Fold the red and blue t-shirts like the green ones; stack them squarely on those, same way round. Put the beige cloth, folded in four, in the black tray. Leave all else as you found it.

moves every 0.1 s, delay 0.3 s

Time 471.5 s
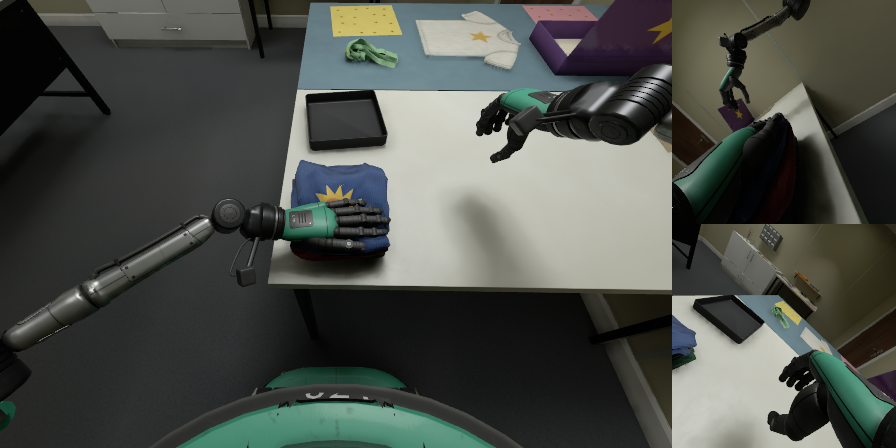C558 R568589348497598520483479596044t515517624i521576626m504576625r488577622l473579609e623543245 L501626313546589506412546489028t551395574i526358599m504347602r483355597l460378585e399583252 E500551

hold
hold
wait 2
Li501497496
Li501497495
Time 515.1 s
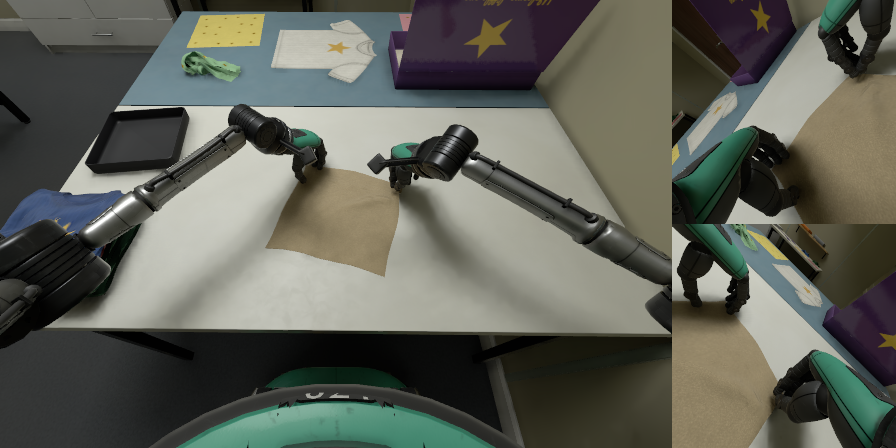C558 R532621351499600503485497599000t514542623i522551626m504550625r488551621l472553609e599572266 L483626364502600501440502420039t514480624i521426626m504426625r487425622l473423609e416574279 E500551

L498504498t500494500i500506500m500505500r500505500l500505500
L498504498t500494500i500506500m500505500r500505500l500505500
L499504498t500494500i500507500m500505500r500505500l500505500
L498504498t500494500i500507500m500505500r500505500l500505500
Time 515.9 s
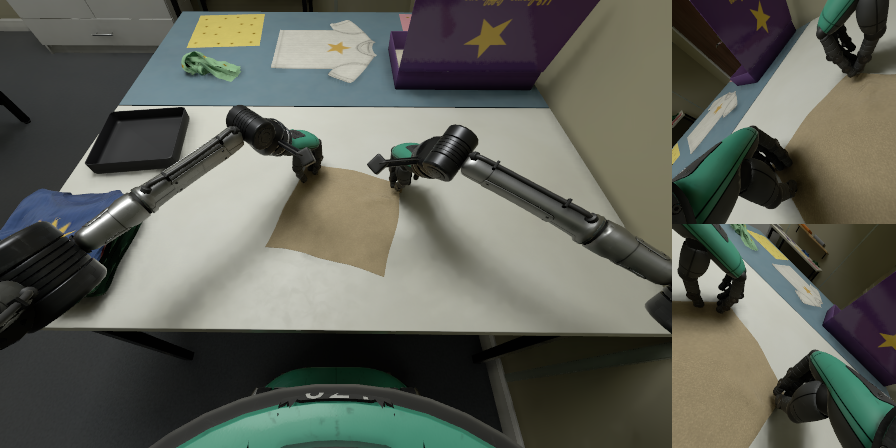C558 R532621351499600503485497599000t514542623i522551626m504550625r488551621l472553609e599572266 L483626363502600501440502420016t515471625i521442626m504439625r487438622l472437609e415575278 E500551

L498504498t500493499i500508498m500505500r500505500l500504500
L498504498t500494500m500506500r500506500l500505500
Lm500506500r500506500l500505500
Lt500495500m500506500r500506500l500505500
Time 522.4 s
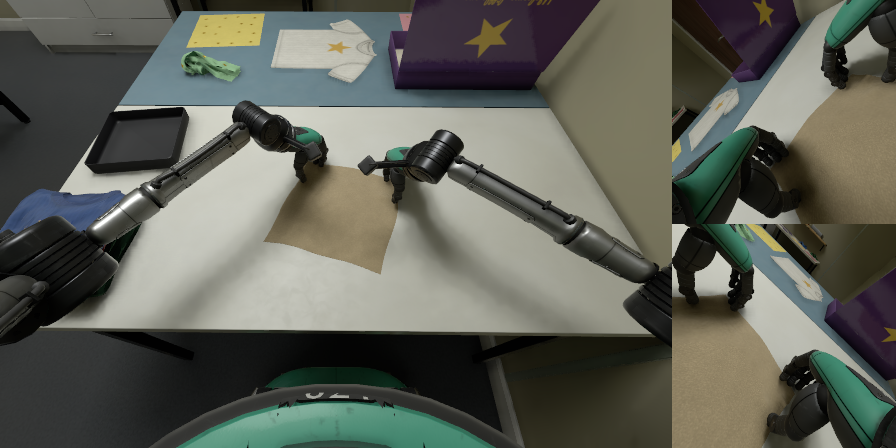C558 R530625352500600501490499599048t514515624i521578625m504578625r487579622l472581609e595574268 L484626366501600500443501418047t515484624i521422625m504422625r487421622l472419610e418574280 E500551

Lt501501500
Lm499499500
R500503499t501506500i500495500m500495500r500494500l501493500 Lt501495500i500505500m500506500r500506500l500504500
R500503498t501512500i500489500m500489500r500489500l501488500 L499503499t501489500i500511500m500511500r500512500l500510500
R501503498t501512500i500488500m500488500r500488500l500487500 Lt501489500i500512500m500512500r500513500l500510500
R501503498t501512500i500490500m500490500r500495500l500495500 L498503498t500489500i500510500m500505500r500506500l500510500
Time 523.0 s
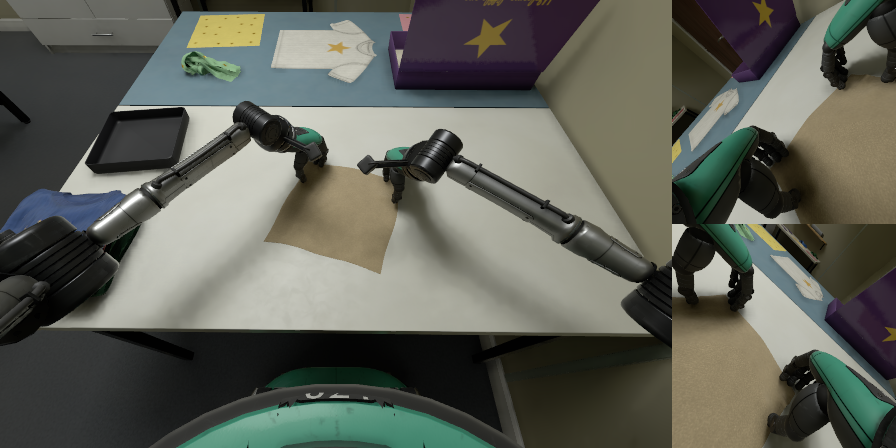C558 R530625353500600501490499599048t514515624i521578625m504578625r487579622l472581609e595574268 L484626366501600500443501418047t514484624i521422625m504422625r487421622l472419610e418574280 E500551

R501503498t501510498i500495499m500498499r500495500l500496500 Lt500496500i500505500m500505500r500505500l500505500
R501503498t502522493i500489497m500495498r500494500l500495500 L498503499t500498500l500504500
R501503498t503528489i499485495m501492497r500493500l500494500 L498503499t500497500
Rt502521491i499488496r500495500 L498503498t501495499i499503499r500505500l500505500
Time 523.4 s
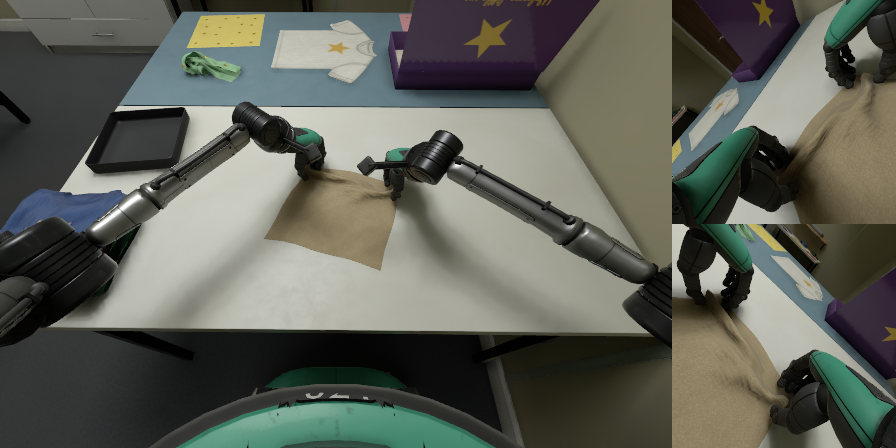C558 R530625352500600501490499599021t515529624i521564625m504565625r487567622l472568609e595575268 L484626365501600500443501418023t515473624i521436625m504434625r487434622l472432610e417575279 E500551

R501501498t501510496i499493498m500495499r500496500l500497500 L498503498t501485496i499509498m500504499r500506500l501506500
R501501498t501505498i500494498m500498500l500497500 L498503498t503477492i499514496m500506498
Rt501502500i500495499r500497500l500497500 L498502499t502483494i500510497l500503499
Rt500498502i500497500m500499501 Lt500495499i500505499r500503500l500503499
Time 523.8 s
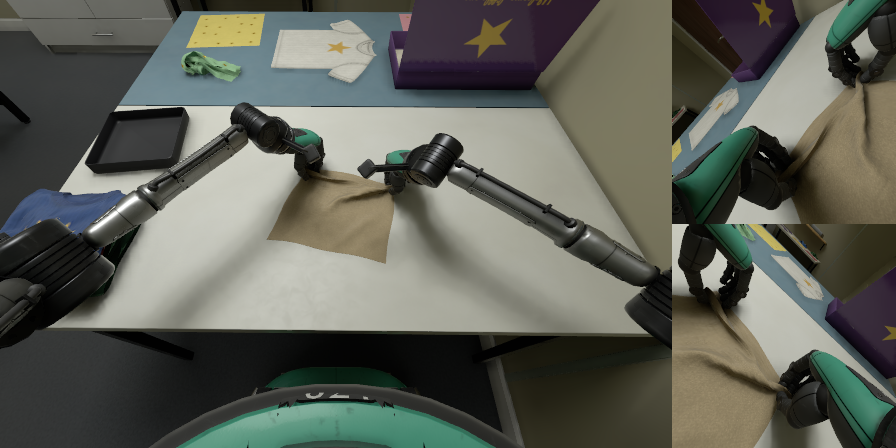C558 R530625351500600501490499599000t516545619i520558623m504560623r487560622l472562609e595575267 L483626365501600500443501418014t515467623i521439625m504437625r487440622l472437610e417575279 E500551

Rt500495503i500499501r500498500l500498500 Lt500501501i500503500m500500501
Rt500495503r500498500l500498500 Lt499503502i500502500r500503500l500502500
Rt500495502r500498500l500498500 Lt499504502r500503499l500503500
Rr500498500l500498500 Lt499504501i500501500
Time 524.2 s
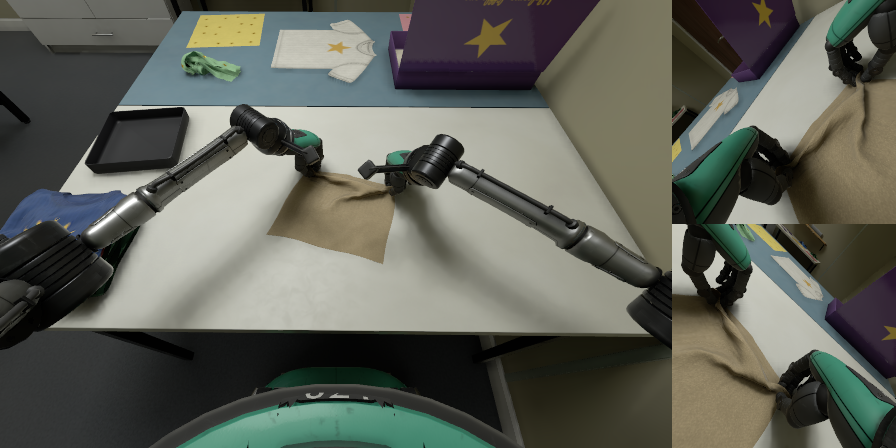C558 R530625351500600501490499599001t516542621i521557624m504559624r487557622l472559609e596575267 L483626364501600501443501418000t516458621i521444624m504442624r487444622l472442609e416575278 E500551

Rt500497501m500499501r500498500 Lt500504501l500502500
Rt500496501i500501501 Li500500501
Lt500503501i500499501
Rl500499500
Lm500500501r500501500l500501500
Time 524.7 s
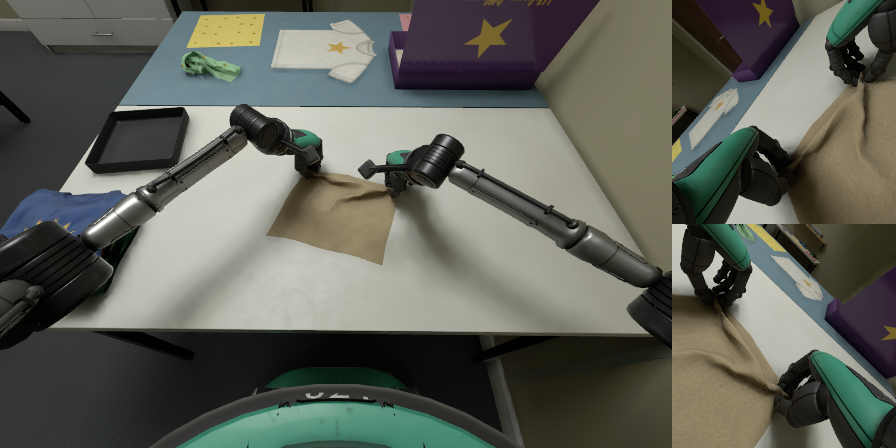C558 R530625351500600501490499599005t516538623i521557625m504558625r487554622l472556609e596575267 L483626364501600501443501418005t516463623i521445625m504442624r487446621l472445609e416575278 E500551

Lt500502501
Rt500502500i500499500m500499500 Lt500497500i500501500m500501500
Rt501512497i500494498m500496499 Lt501487496i499506498m500504499
Rt502522491i500489495m500493497r500499500 Lt502477491i499512495m500507497r500501500l500501500
Rt503526488i499486494m500492497r500498500l501499500 Lt503474488i499515494m500508497r500502500
Li499515494l500501500
Ll500501500
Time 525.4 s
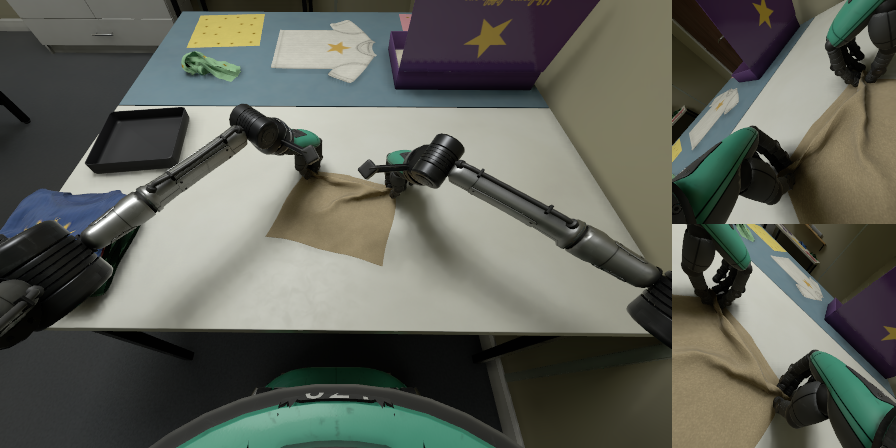C558 R530625351500600501490499599001t516540623i521555625m504557625r487553622l472555609e596575267 L483626364501600501443501418000t516460622i521446625m504444624r487447621l472446609e416575278 E500551

Ri500485494m501492497r500499500l500498500 Lt503476488i499517493m501506498r500502500l500502500
R501502500t503524488i500484494 Li499517493
Ll501502500
Rt502525488r500499500 Lt502477489r500501500
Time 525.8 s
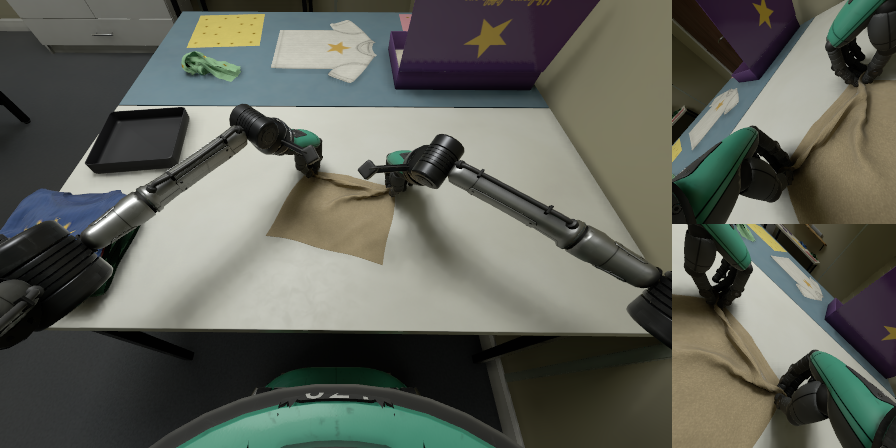C558 R530625351500600501490499599000t516542623i521556625m504556625r487552622l473554609e596575267 L483626364501600501443501418000t516458622i522446625m504448624r487449621l472447609e416575279 E500551

Rl500499500
Rm500492496 Li498517493
Rr500499500 Lm500506498l500501500
Lt503477488r500501500
Li492514494m500507497
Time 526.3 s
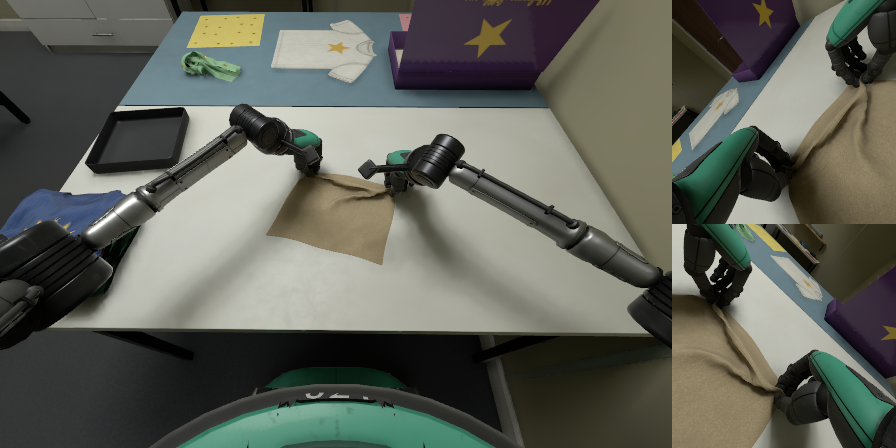C558 R530625351500600501490499599000t517541623i522555625m505555625r487551622l472552609e596575267 L483626364501600501443501418000t515456622i522446625m505448624r487451621l473449609e416575279 E500551

Ri497484493 Lt503476488
hold
Lt505477489i498518492r500501500l500501500
Lm500508496
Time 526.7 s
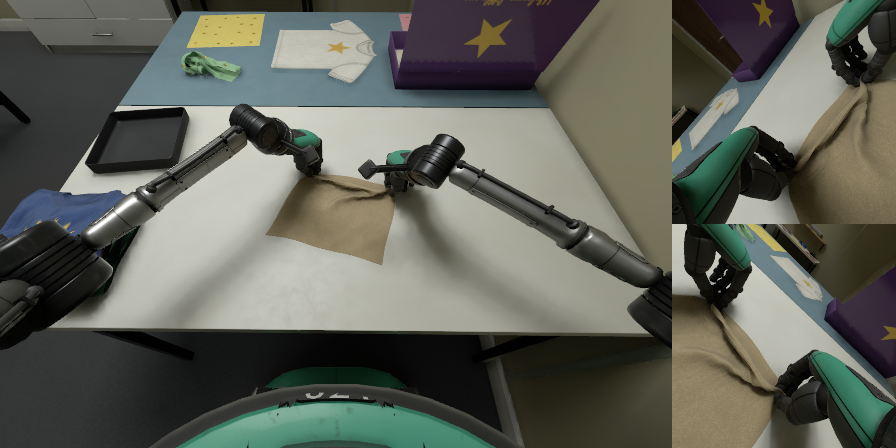C558 R530625351500600501490499599000t517541623i522555625m504555625r487550622l472552609e596575267 L483626364501600501443501418000t515456622i526449625m505448624r487452621l473450609e416575279 E500551

hold
Lm501509496
Lt505477488
Lm501509496
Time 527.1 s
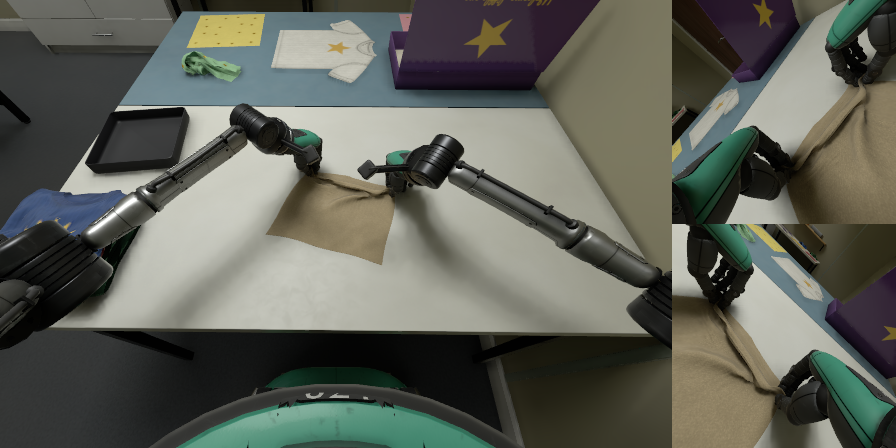C558 R530625350500600501490499599000t515542623i518555625m504555625r487550622l472552609e596575267 L483626364501600501443501418000t514455622i522447626m504446625r487453621l472451609e416575279 E500551

R502501501 L499501500
R502499503 L499499501
R503496504 L499496502
R502494505 L499494503
R502492504 L499492503
R502492504e501494505 L499492503
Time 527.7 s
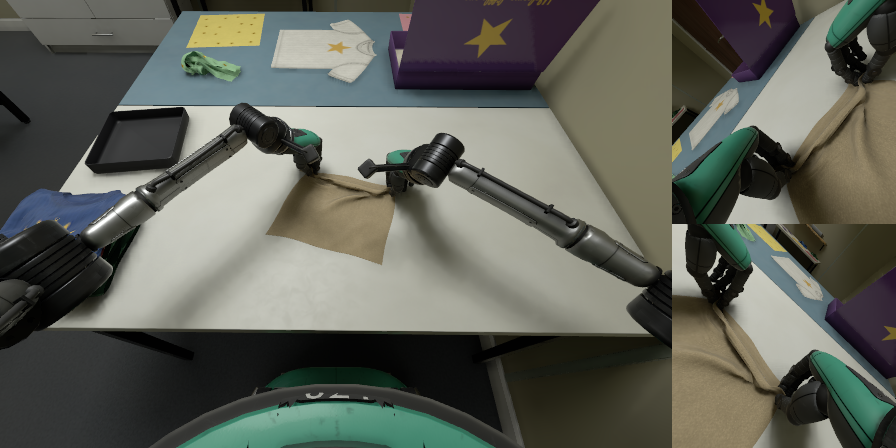C558 R530624351500600501490499599000t515542623i518556625m504555625r487550622l472552609e596574267 L483626364501600500443501418000t514455622i523447626m504447625r487453621l472451609e416575278 E500551

R502492504 L500492503
R502493504 L500492503
R502495503 L500493503
R502496503 L500495502
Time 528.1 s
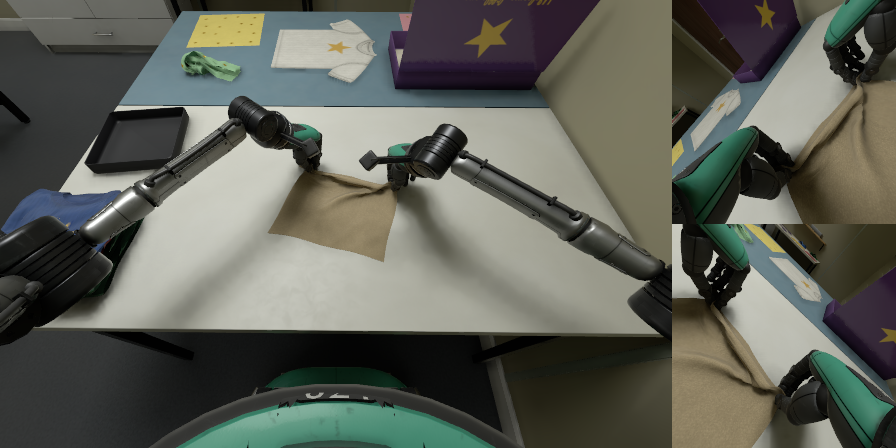C558 R531622352500600501490499599000t515542623i518556625m504555625r487550622l472552609e596573268 L483623365501600500443501418000t514455622i523447626m504447625r487453621l472451609e416574279 E500551

L499497501
hold
R501499500
hold
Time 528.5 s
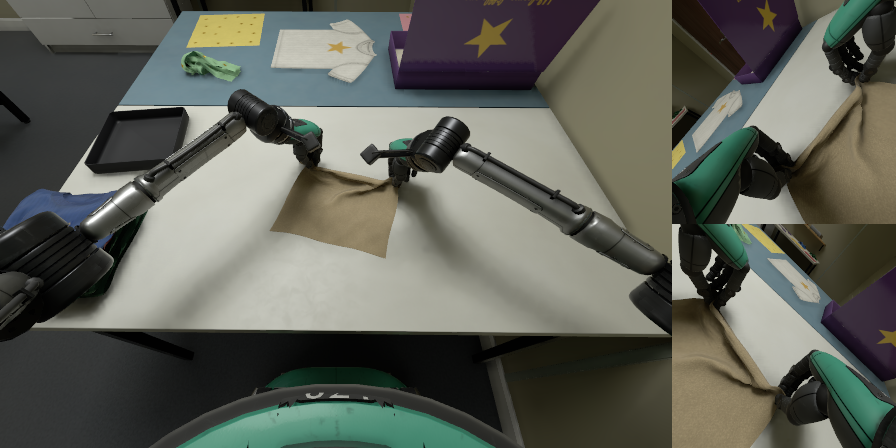C558 R531620354500600501490499599000t515542623i518556625m504555625r487550622l472552609e596572269 L484621366501600500443501418000t514455622i523447626m504447625r487453621l472451609e417573280 E500551

hold
R501498499 L499498499
R500496498 L499495498
R499494497 L498493497501500500500
R498492496 L497493496
R498492495501500500500 L497493495
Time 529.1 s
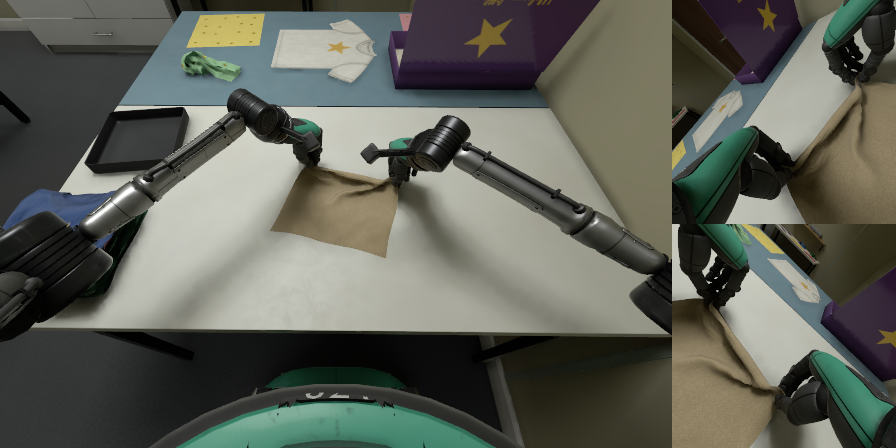C558 R531620353500600501490499599000t515542623i518556625m504555625r487550622l472552609e596572269 L483621366501600500443501418000t514455622i523447626m504447625r487453621l472451609e417573280 E500551

R499492495 L498492494501500499500
R498493494501500500500 L498492494
R498493494 L498493493
R497493493501500500500 L498493493
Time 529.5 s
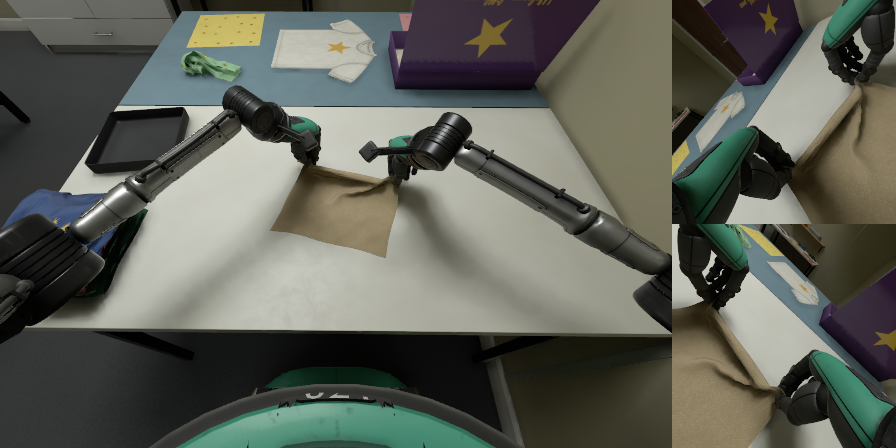C558 R530617352500600502490498599000t515542623i518556625m504555625r487550622l472552609e597572269 L483618364501600502443502418000t514455622i523447626m504447625r487453621l472451609e414573279 E500551

R497493492 L498493492501500500500
R497494491501500500500 L497493492
R497494490 L498494490
R497495489 L498495489
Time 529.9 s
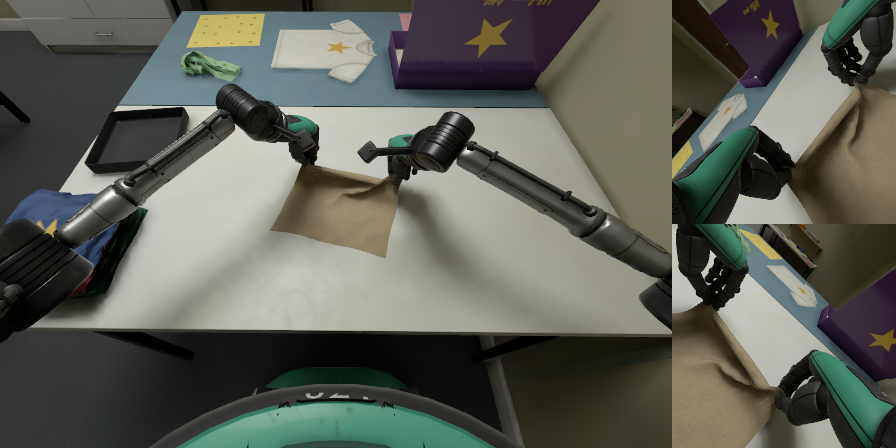C558 R529614349500600503490497599000t515542623i518556625m504555625r487550622l472552609e598571268 L482615361502600502444503417000t514455622i523447626m504447625r487453621l472451609e411573277 E500551

R497495489 L497495488e489497495
R497495488 L497495488
R496495487 L497496487
R496496487 L497497487
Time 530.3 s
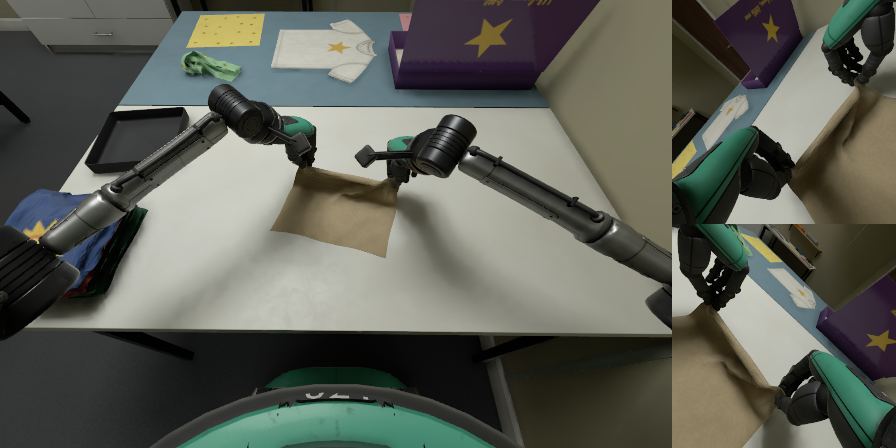C558 R528612345500600504490496599000t515542623i518556625m504555625r487550622l472552609e599571267 L481613357502600503444504417000t514455622i523447626m504447625r487453621l472451609e408573275 E500551

R497497487 L496497487
R497499487 L497498487
R497501487499500500500 L497501487499500500500
R497503487 L497503487
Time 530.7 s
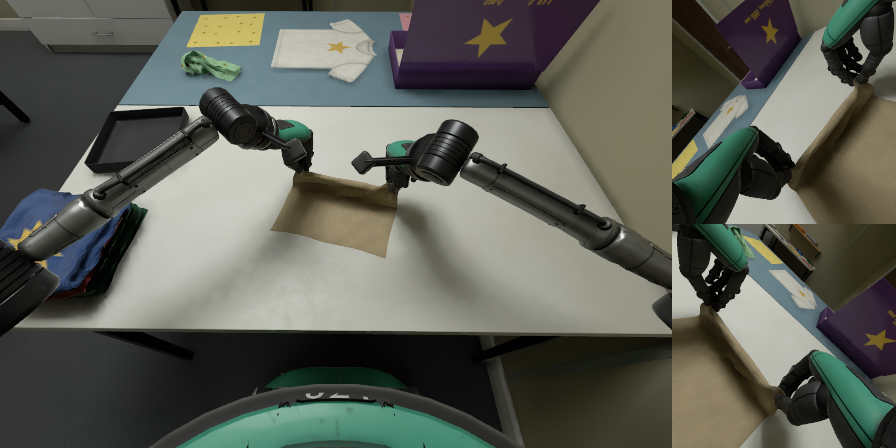C558 R526610340500600504490496599000t515542623i518556625m504555625r487550622l472552609e600571265 L480611353502600503444504417000t514455622i523447626m504447625r487453621l472451609e405572273 E500551

R497504488498500500500 L496504488499500501500
R496505488 L497506488498500501500
R496506488498500500500 L498507488
R497507489 L497508489
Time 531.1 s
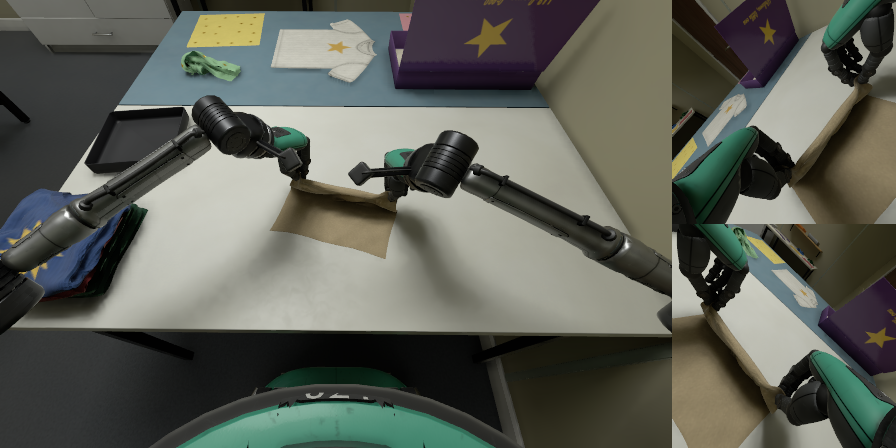C558 R525611335500600503490497599000t515542623i518556625m504555625r487550622l472552609e601572264 L478612347502600502444503417000t514455622i523447626m504447625r487453621l472451609e401572270 E500551

R498507490499500499500e502500499 L497507491499500501500
R498508492498500499500 L498507492498500501500
R498508493 L499507493498500501500
R498508494498500500500 L499507494498500501500
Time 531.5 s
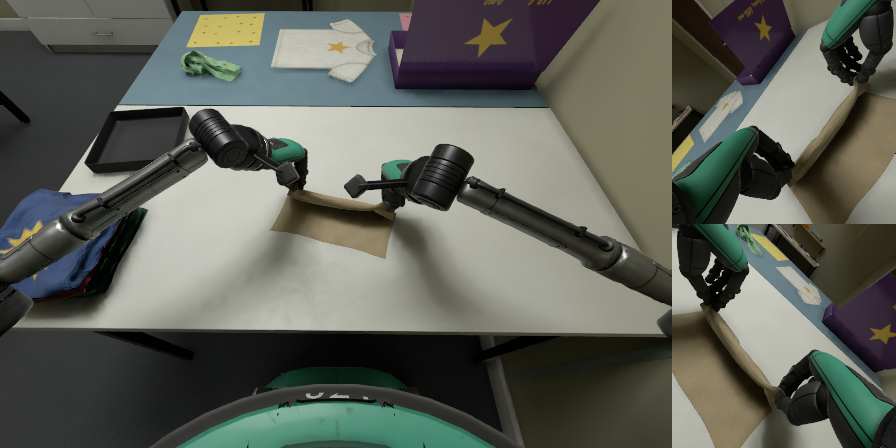C558 R524614330500600501490499599000t515542623i518556625m504555625r487550622l472552609e601573262 L477615342501600500444501417000t514455622i523447626m504447625r487453621l472451609e399573267 E500551

R499508494498500500500 L499508495498500502500
R499508495497500500500 L498508495498500502500
R499508496 L499508496
R499507497498500500500 L499508497499500501500
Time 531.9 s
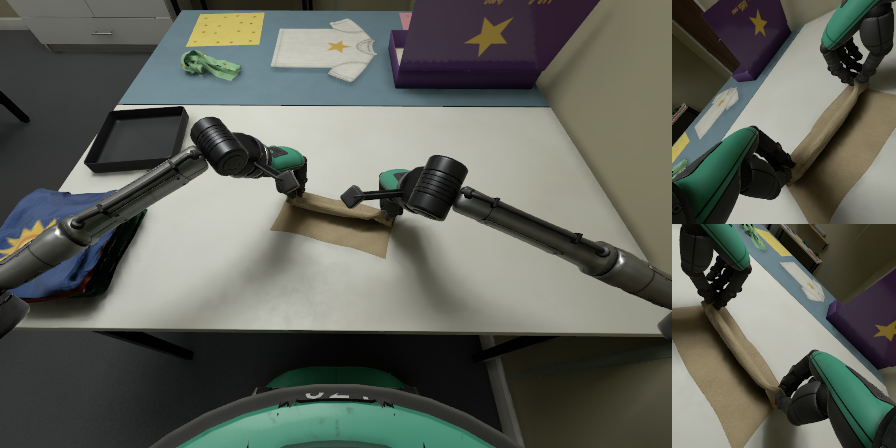C558 R523617327501600498490502599000t515542623i518556625m504555625r487550622l472552609e601574262 L476618340499600498444497417000t514455622i523447626m504447625r487453621l472451609e399573266 E500551

R499507497498500500500 L499508497498500501500
R499507498 L499507497
R500507498499500500500 L500506498499500501500
R500504499499500500500 L500504499
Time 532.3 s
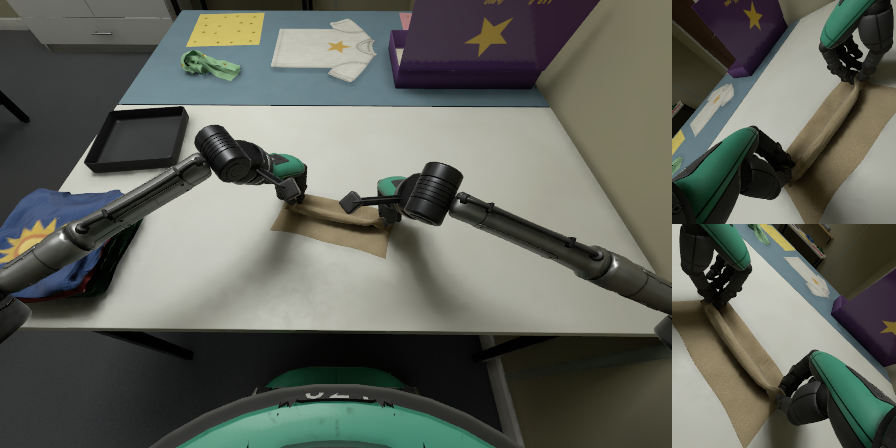C558 R523620326501600494490506599000t515542623i518556625m504555625r487550622l472552609e600575261 L476621338497600495444495418000t514455622i523447626m504447625r487453621l472451609e399574265 E500551

R500502499
L500500500
hold
hold
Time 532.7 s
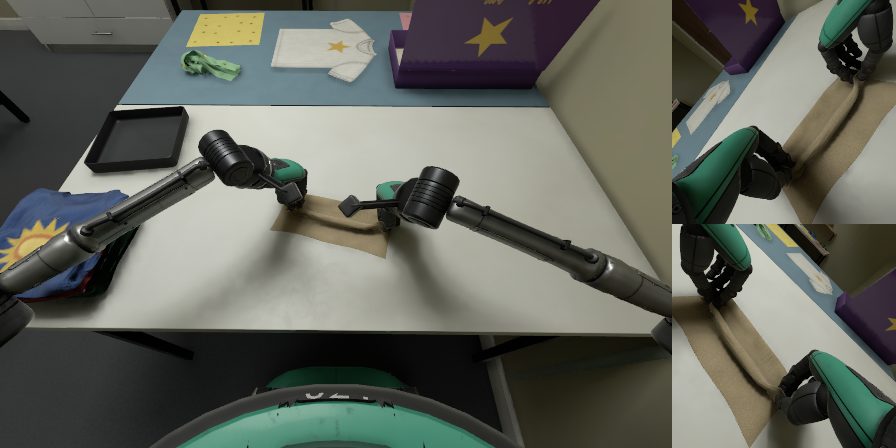C558 R523622325501600493490507599000t515542623i518556625m504555625r487550622l472552609e600575261 L476623337496600494444493418000t514455622i523447626m504447625r487453621l472451609e399574265 E500551

R501497501 L500497501
R501495502501500500500 L501495502
R501493503 L501493503501500499500
R501493503502500500500 L501493503
R501492503 L500492503502500499500
R501491504502500500500 L501492503
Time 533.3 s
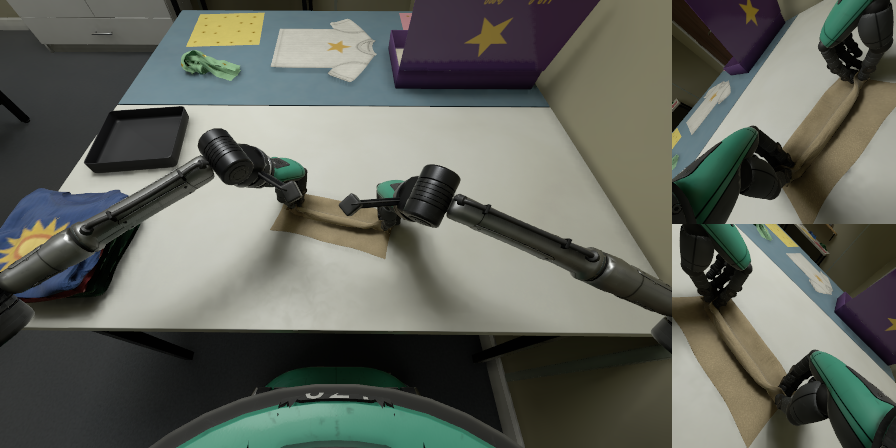C558 R523621326501600494490506599000t515542623i518556625m504555625r487550622l472552609e600575261 L476622338496600495444493418000t514455622i523447626m504447625r487453621l472451609e399574265 E500551

R501491505 L501492504502500499500
R502492505502500500500 L501492505
R502493505502500500500 L501492506501500499500
R502492506502500500500 L502492507502500498500
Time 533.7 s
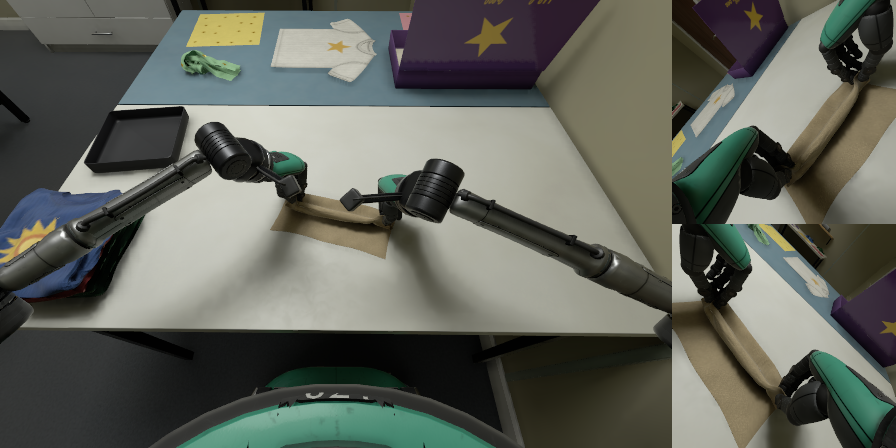C558 R523618327501600496490504599000t515542623i518556625m504555625r487550622l472552609e600574262 L476619339497600497444496418000t514455622i523447626m504447625r487453621l472451609e399574266 E500551

R501493507502500500500 L502492507
R502493508502500500500 L502493507502500499500
R502494509502500501500 L502494508
R503493510502500501500 L502494510501500499500
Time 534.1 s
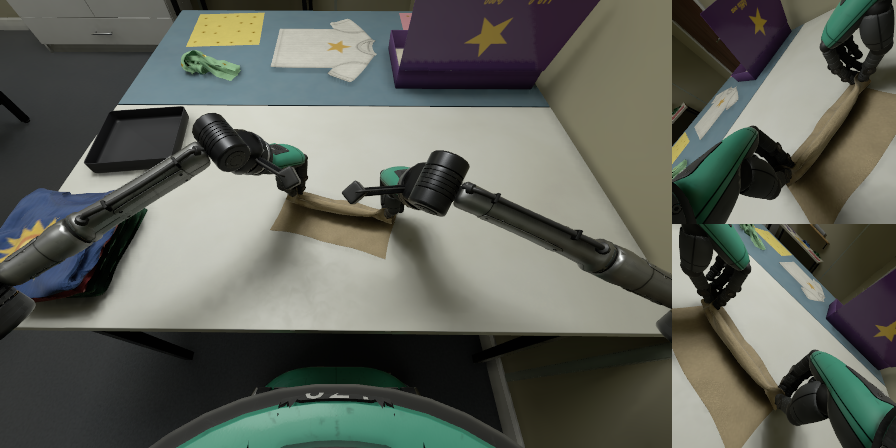C558 R524615329501600498490502599000t515542623i518556625m504555625r487550622l472552609e601573262 L477616342499600499444498417000t514455622i523447626m504447625r487453621l472451609e399573267 E500551

R503494510 L502494511501500499500
R503495511501500500500 L503495511502500499500
R503496512502500500500 L503496512502500499500
R503497512 L503497512
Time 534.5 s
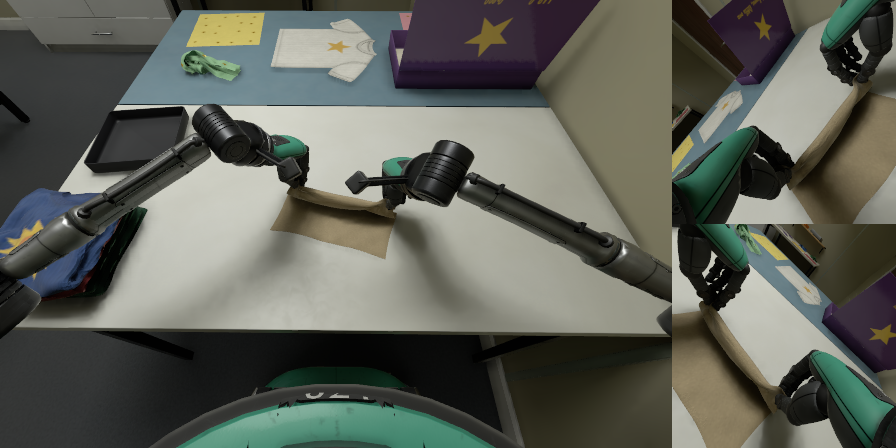C558 R525613333500600501490499600000t515542623i518556625m504555625r487550622l472552609e601573263 L478614345501600500443501418000t514455622i523447626m504447625r487453621l472451609e401573269 E500551

R504499513 L503499513t505476488
R504502513 L504501513501500500500
R503504512 L503504512
R502506509e499498503 L503505509
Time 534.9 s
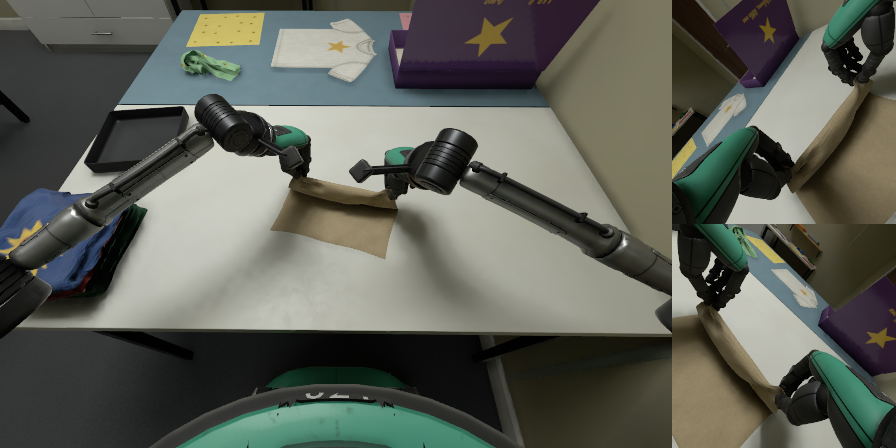C558 R526611338500600503490497599000t515542623i518556625m504555625r487550622l472552609e600572264 L479612350502600502444503418000t514455622i523447626m504447625r487453621l472451609e403573271 E500551

R501506503 L501507503499500500500
R500506497499500500500 L499506498
R498507492498500500500 L498507492499500501500
R497507490498500500500 L497507490499500501500
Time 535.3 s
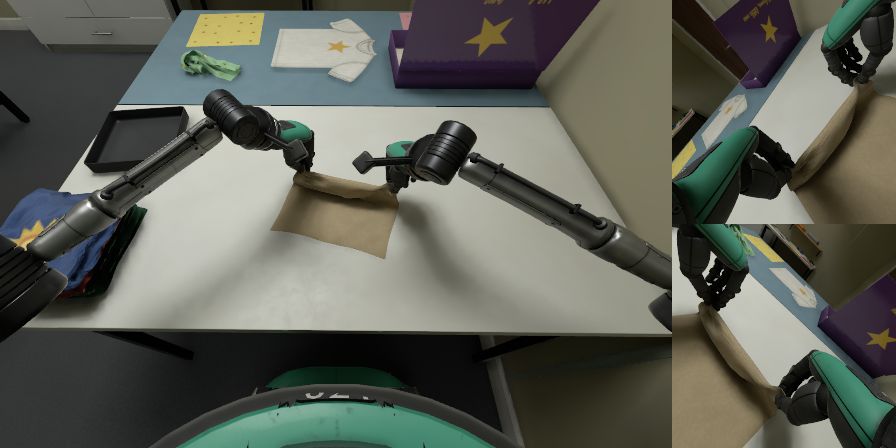C558 R527613342500600503490497599000t515542623i518556625m504555625r487550622l472552609e599572266 L480613355502600503443504418000t514455622i523447626m504447625r487453621l472451609e406573273 E500551

R497507490498500499500 L497507490498500501500
R498507491498500499500 L497506491498500502500
R498506492497500500500 L499506492497500502500
R498506493497500500500 L499507493
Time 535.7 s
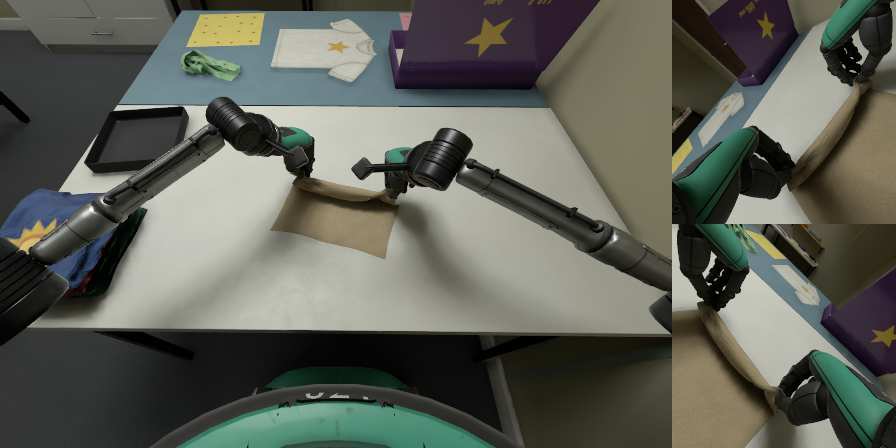C558 R527615340500600501490499599000t515542623i518556625m504555625r487550622l472552609e599572265 L480616353501600501443502418000t514455622i523447626m504447625r487453621l472451609e406574272 E500551

R498505494498500500500 L499506494498500501500
R498506494498500500500 L498506494498500502500
R499505494498500500500 L499505495e498497501
R499505495497500500500 L499505495498500501500e498498500
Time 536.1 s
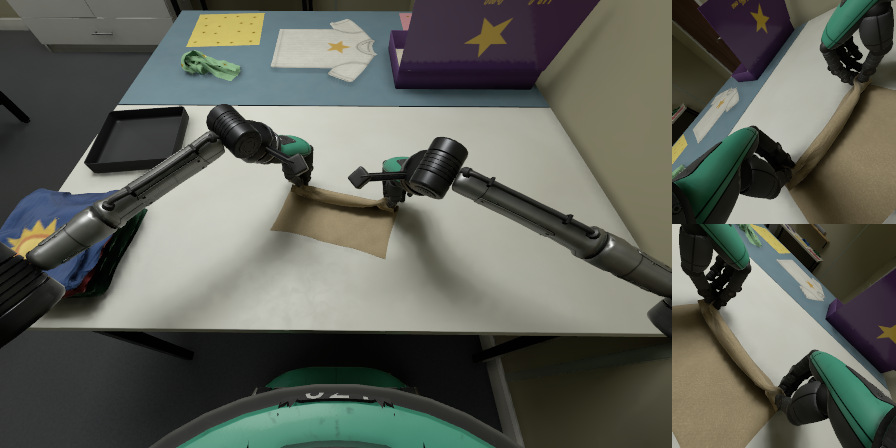C558 R526618337500600498490502599000t515542623i518556625m504555625r487550622l472552609e599573264 L479619349499600498443498418000t514455622i523447626m504447625r487453621l472451609e405574271 E500551

R499504495 L499504495498500501500
R499504496498500499500 L499504496
L499502497
R499501499500500500500
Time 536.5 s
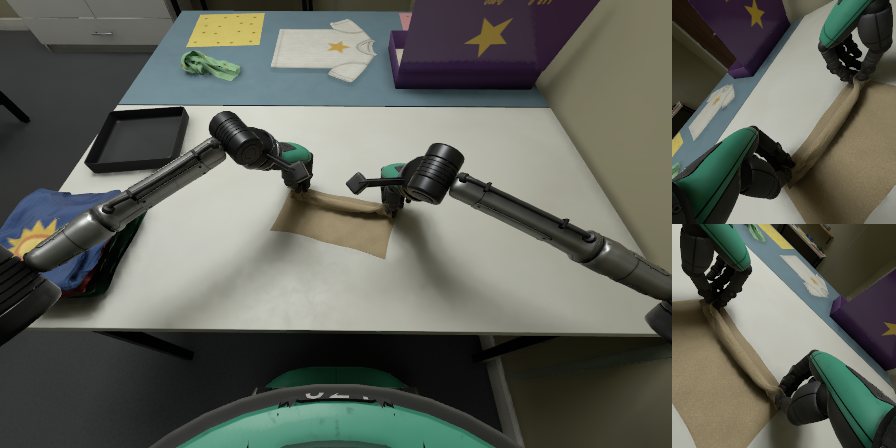C558 R525621335500600494490506599000t515542623i518556625m504555625r487550622l472552609e599574264 L478622347497600495443494418000t514455622i523447626m504447625r487453621l472451609e404574271 E500551

hold
hold
hold
Rt503521490i502487495m500495498r500503500l499503501 L500500500t504481491i496514494m501506497r500497501l499497501
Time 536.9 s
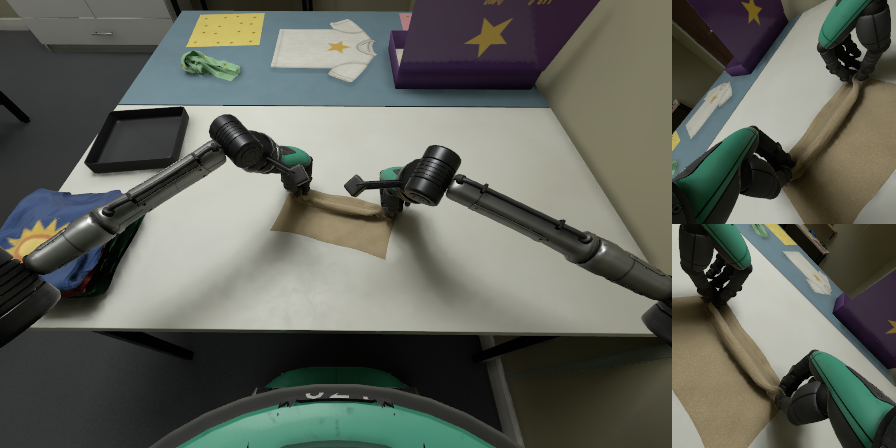C558 R525622334501600493490507599000t515542623i518556625m504555625r487550622l472552609e598574264 L478623346496600494443493418000t514455622i523447626m504447625r487453621l472451609e404574270 E500551

R500499499499500500500t501500499i502504500m500509501r499515502l497513503 L500501499499500501500t502503499i498496499m500491500r499484503l496485503
R500500498t500474502i502520501m500522501r499531501l498528502 L499501498t501528503i499478501m500476501r499471502l498469502
R499500497498500500500t499465502i501524501m500527501r500532500l500526500 L499501497499500501500t502537503i500469500m500473500r500466500l502472500
R499501496i501520501m500520500r501521498l502518498 L499501496499500501500t501534502i500476500r501480498l503478498
R499500496i501514499m500511499r501509498l502511498 L499501495t500517500i500486499m500488499r502491498l502488498
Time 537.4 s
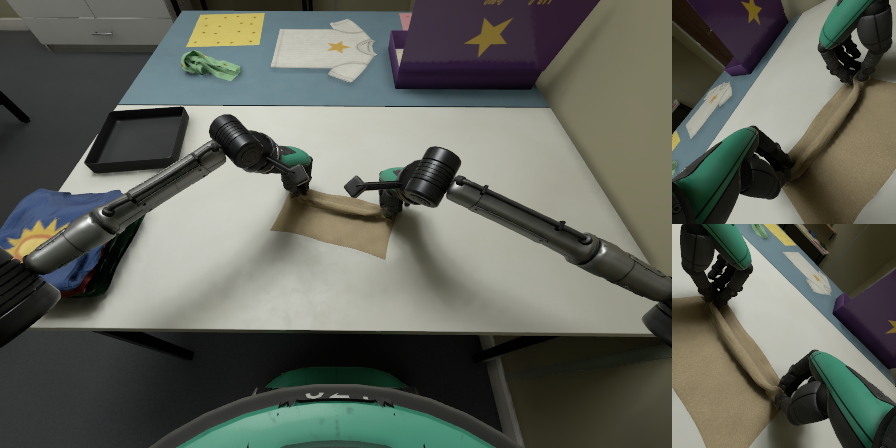C558 R525622333501600492490508599001t516542622i520557625m504559625r487559623l470560611e598574264 L478623346496600494444492418000t513456621i521444626m504442626r486444623l470442611e404574271 E500551

R499501494499500499500t500496499l502507498 L499500494499500500500t500505499i500495499r501495499
R498501493t500499500m500502500 L499500493498500500500l501497499
R497500492498500500500i500501500 L498500492498500501500
R498500491l500501500 L498500491
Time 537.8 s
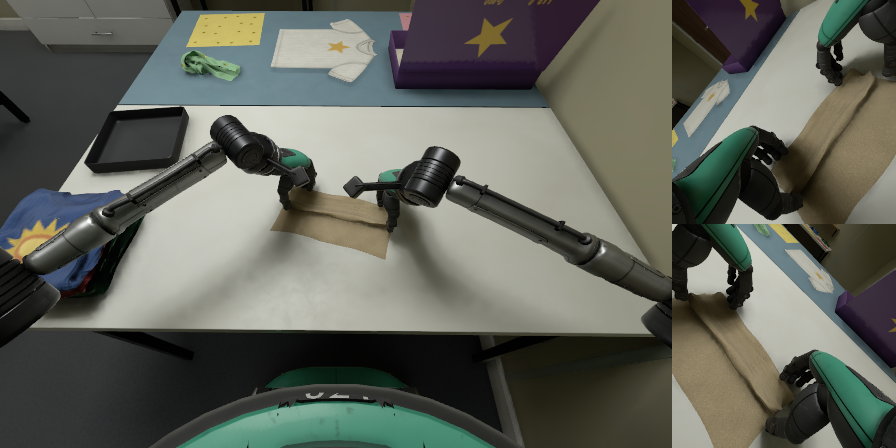C558 R524622332501600491490509599059t515509625i521581626m504583625r487585622l471584610e598574264 L477623344495600493444491418060t515492625i521417626m504417626r487418622l472415610e404574270 E500551

R498499490 L498500490
R498500489499500500500 L498500490499500501500
R497500489 L497500489
R496500488499500500500 L497499488
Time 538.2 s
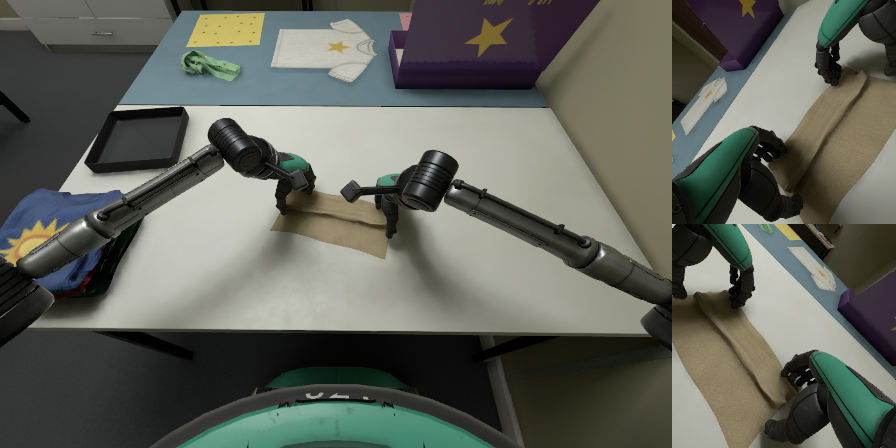C558 R524622328501599489490511599063t515508625i521586625m504585625r487586621l473588609e599575263 L477623341494599491444489418063t515492624i521414625m504414625r488414622l473412609e402574268 E500551

R496499488 L496500488
R497499488 L497500488
R497499488499500500500 L497500488499500500500
R497500488 L497499488
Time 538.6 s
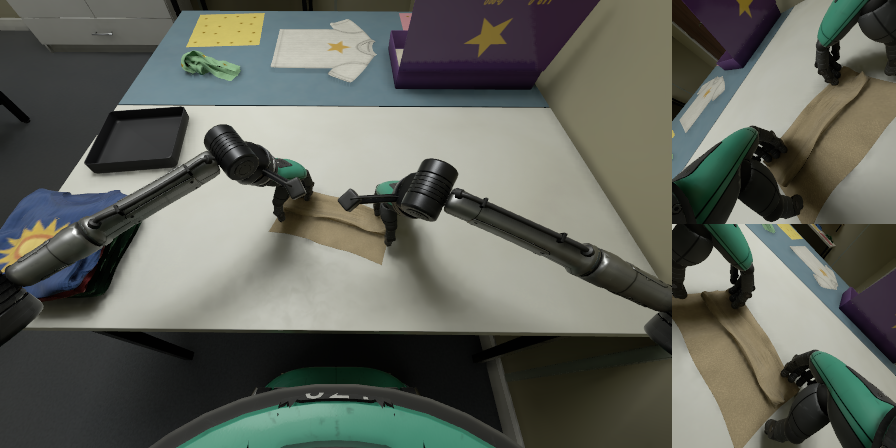C558 R522622324501599488490512599063t515508625i521586625m504585625r487586621l473588609e599575262 L476623337493599490444488418063t515492624i521414625m504414625r488414622l473412609e400574267 E500551

R497500489 L497499489
R497500489 L497500489
R497499490 L498500490
R498500491e501498501 L498499491
